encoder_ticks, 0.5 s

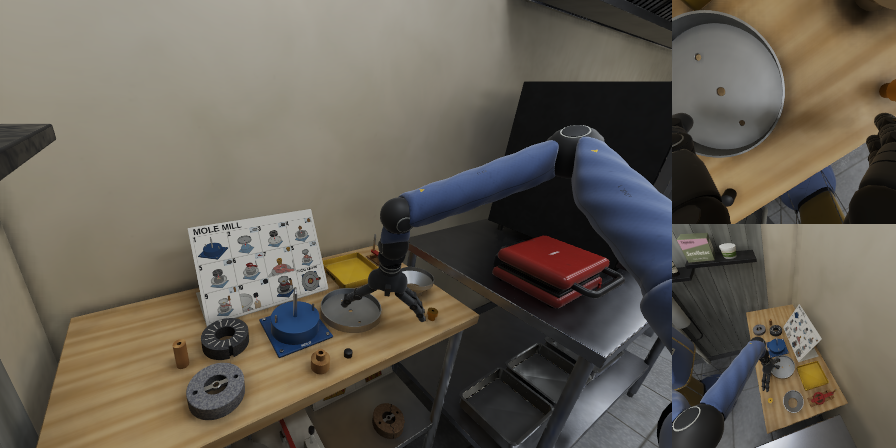R joints 118 39 -126 116 -69 0 -69, 732 -267 46, 16 -13 -98, -62 -78 0, 152, tips 0 -119 157, 15 118 160, -15 118 160. Torso joints 623. Base. Camera 146 287 666, 78 -49 -39, -51 -86 5
3387,2488,610,3366,1263,2047,1263,152,0,-119,157,15,118,160,-15,118,160,623,0,0,2048

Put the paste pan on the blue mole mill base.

3409,2444,634,3303,1237,2111,1281,152,0,-120,157,15,119,160,-15,119,160,623,0,0,2048
